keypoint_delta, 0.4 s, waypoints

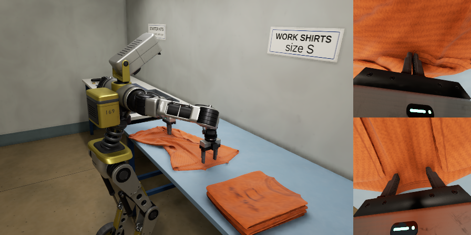R 197 709 1275, 0 100 0, 86 0 51, 70. L -35 703 1625, 4 100 -6, -49 7 87, 5. Base. Camera 724, 1 34 94, 100 -2 0

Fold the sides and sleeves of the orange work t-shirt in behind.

R500503500 L498478509500499499493500505 B500500500
